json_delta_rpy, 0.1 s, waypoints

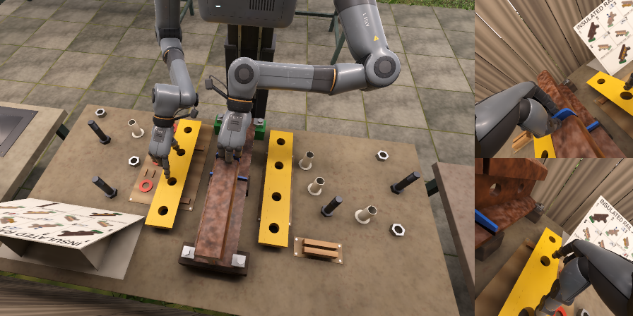R 467 -201 83, 4 0 -100, 99 -12 4, 66, tips 17 -10 123, 29 101 125, 6 44 75, -13 41 67. L 494 7 220, 6 -2 -100, -100 5 -6, 1, tips 17 -38 123, 24 -55 125, 6 -55 124, -14 -43 56. Base. Camera 840 87 795, -51 -8 -86, -15 99 0

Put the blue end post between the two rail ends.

{"right": {"position": {"x": 0.6, "y": 0.4, "z": 0.6}, "thumb": {"thumb_x": 0.1, "thumb_y": -0.1, "thumb_z": 0.0}, "index": {"index_x": 0.1, "index_y": 1.6, "index_z": -0.2}, "middle": {"middle_x": 0.0, "middle_y": 0.2, "middle_z": 0.7}, "ring": {"ring_x": 0.1, "ring_y": 0.0, "ring_z": -0.1}}, "left": {"position": {"x": -0.3, "y": 0.2, "z": -1.5}, "rotation": {"roll": -0.7, "pitch": 0.1, "yaw": 0.0}, "grip": 0.00, "thumb": {"thumb_x": 0.0, "thumb_y": 1.0, "thumb_z": 0.0}, "index": {"index_x": 0.0, "index_y": -1.0, "index_z": 0.0}, "middle": {"middle_x": 0.0, "middle_y": -1.0, "middle_z": 0.0}, "ring": {"ring_x": 0.2, "ring_y": -0.1, "ring_z": 0.0}}}
